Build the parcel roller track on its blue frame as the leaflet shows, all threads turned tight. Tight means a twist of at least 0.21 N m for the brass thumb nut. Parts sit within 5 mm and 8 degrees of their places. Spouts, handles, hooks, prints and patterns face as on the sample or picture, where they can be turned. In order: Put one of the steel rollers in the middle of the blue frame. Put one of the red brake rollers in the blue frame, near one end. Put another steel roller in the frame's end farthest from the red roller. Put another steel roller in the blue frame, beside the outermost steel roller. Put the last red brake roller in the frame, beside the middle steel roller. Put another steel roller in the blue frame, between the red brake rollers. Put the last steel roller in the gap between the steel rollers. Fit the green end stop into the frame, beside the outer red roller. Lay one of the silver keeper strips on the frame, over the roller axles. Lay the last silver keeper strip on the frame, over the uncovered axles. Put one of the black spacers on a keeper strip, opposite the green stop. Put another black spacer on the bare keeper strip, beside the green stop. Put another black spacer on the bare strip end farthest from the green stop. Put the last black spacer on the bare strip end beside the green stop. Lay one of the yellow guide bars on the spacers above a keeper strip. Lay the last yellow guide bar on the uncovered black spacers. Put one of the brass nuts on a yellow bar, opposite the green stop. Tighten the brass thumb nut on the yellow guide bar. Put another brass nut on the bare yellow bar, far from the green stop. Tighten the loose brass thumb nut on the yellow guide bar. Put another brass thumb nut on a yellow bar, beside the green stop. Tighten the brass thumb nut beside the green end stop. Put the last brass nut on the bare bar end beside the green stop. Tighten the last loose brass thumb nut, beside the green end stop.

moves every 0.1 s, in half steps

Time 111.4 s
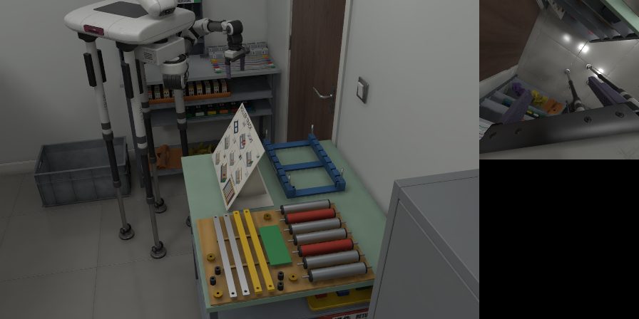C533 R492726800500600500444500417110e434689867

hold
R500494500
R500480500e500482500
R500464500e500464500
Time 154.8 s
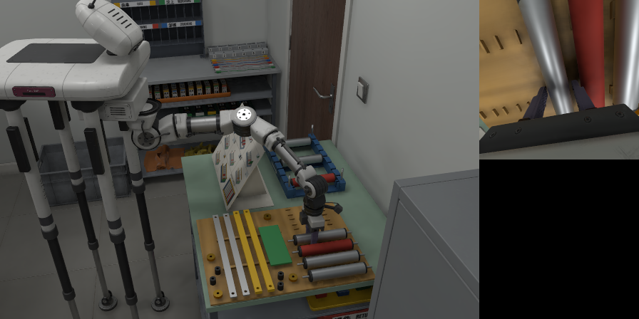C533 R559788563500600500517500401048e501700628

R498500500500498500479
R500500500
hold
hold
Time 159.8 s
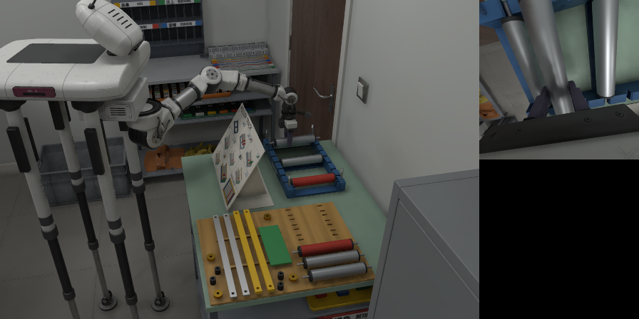C533 R551773709500600500519500402037e466687694

Re519466475
Re514474480
hold
hold
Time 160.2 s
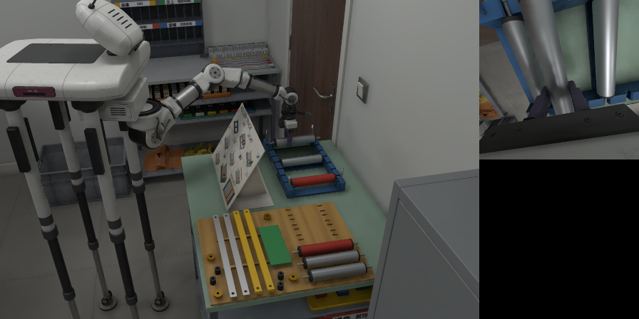C533 R551773709500600500519500402037e468682690

R500500500
R500514500500500500500
R500528500e501530512
R500542500e500542516
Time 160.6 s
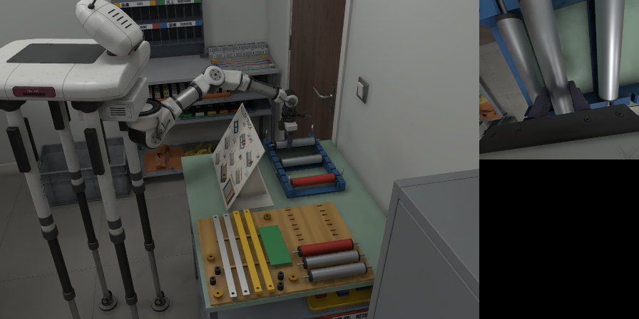C533 R551777709499600500519500402037e468685691

R499544502500500500500e500544516
R498534500e501534512
R500520500e500522508
R500508500e499512506
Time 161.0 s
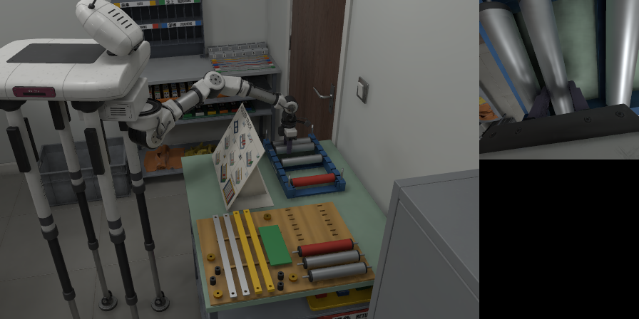C533 R551784710499600500519500402037e468692693

hold
R498500500500500500500
hold
R500498500
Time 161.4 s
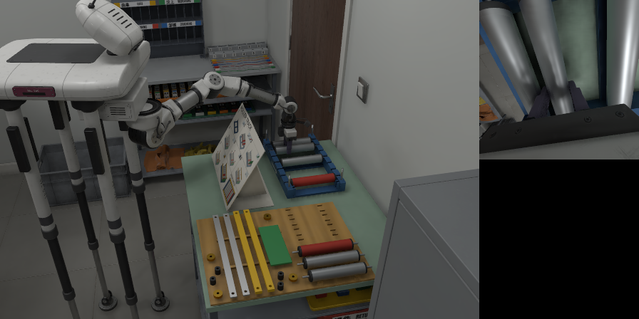C533 R551784710499600500519500402037e468693694

hold
R500500500500500502510
R500500500500500500506
hold
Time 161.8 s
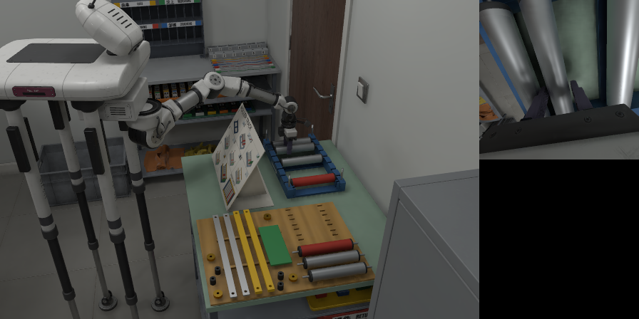C533 R551784710499600500519500402044e468693693

hold
hold
hold
hold
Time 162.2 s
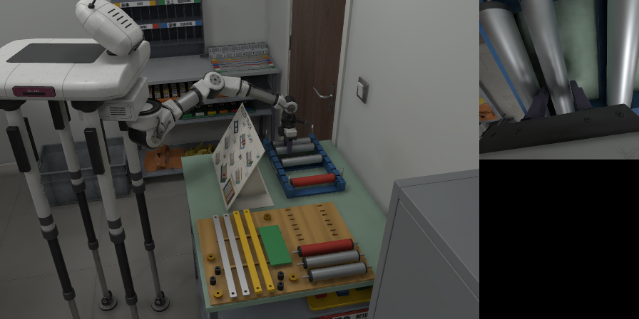C533 R551784710499600500519500402043e468693693

hold
hold
R500488498
R499472496e492496508
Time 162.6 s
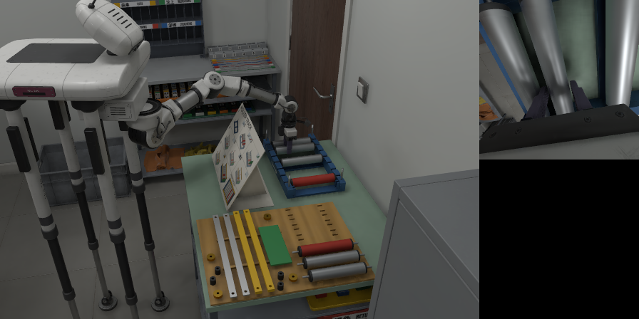C533 R551783709499600500519500402043e468693693

R501452485
R503444468500500500505
R505450435
R505468408e497474495
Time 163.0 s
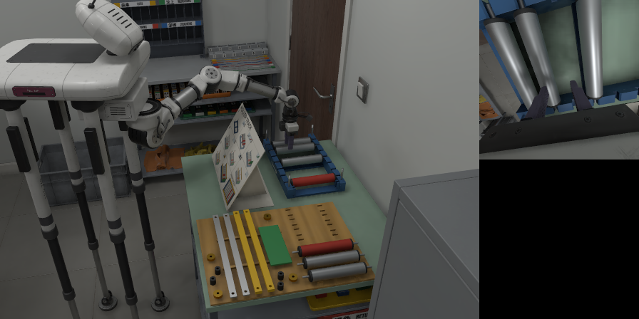C533 R551773700499600500519500402043e465687694

R507482391e501490496
R508488387e511488487
R509492385e519480477
R509494385e526480471
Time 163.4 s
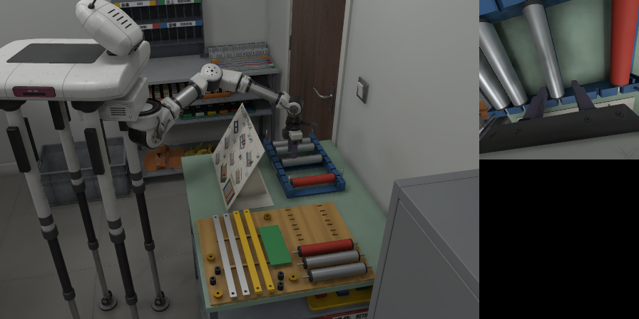C533 R553770677499600500519500402048e467683691

R507496383e528488471
R507496385e527506477
R507498385
R507500385
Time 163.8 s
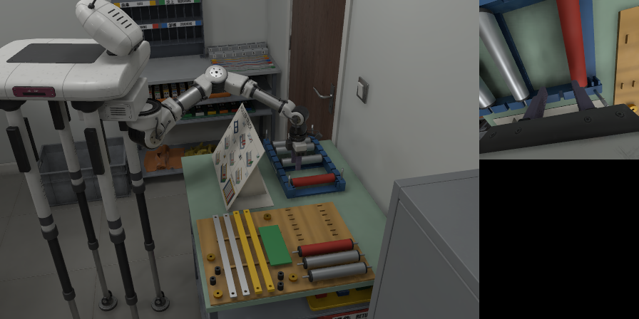C533 R554770653499600500519500402048e473683686

R509500385500502500500
R509500385e541496449
R507500385e540494445
R507500385e540498443
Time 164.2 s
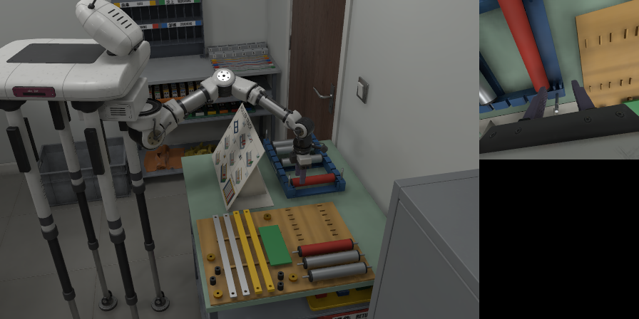C533 R556770629499600500518500402048e481683676

R507500385e539504441
R509500385e540506435
R507502385e539508431
R507504385e536512429
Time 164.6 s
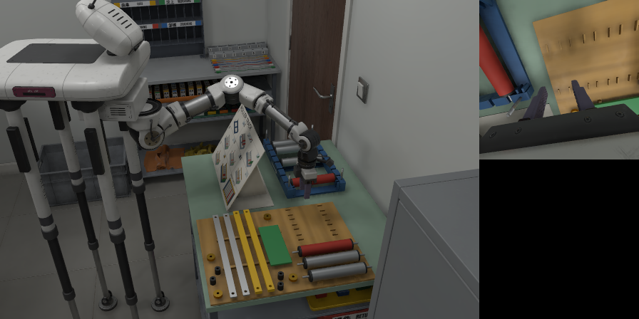C533 R557770605499600500518500402048e490684662

R508504387e536516426
R508504387e532516420
R507504385e531520414
R507506385e526522411
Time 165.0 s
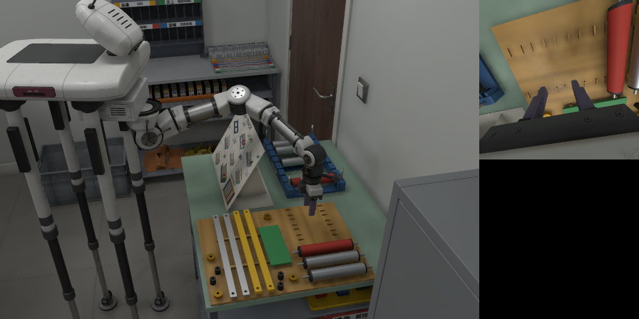C533 R559771581499600500518500402048e497687646

R509510385e523526406
R510512387e517528401
R508518389e511532401
R506524398e506536404
